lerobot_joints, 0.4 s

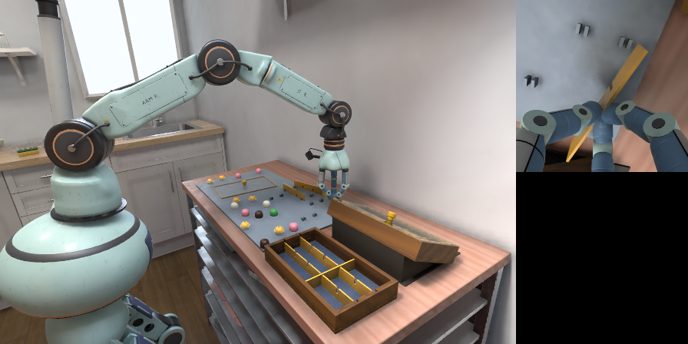R joints 16 53 62 2 58 -2, 605 -177 55, -1 0 -100, 97 -25 -1, 0, tips 0 -9 146, 5 4 146, -5 4 146. Torso joints 279. Base. Camera 28 -789 425, 44 84 -32, 87 -48 -8
{"j1.pos": 15.7, "j2.pos": 52.7, "j3.pos": 62.2, "j4.pos": 2.0, "j5.pos": 58.2, "j6.pos": -2.3, "grip.pos": 0, "thumb_x.pos": 0.0, "thumb_y.pos": -8.7, "thumb_z.pos": 146.0, "index_x.pos": 5.2, "index_y.pos": 4.1, "index_z.pos": 145.6, "middle_x.pos": -5.2, "middle_y.pos": 4.0, "middle_z.pos": 145.9, "t1.pos": 279.2, "forward.pos": 0.0, "left.pos": 0.0, "turn_left.pos": 0.0}

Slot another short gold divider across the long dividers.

{"j1.pos": 18.5, "j2.pos": 42.5, "j3.pos": 77.8, "j4.pos": 2.6, "j5.pos": 53.1, "j6.pos": 4.0, "grip.pos": 18, "thumb_x.pos": 0.0, "thumb_y.pos": 13.2, "thumb_z.pos": 132.1, "index_x.pos": -19.7, "index_y.pos": -11.5, "index_z.pos": 123.1, "middle_x.pos": 21.1, "middle_y.pos": -12.8, "middle_z.pos": 123.5, "t1.pos": 279.2, "forward.pos": 0.0, "left.pos": 0.0, "turn_left.pos": 0.0}
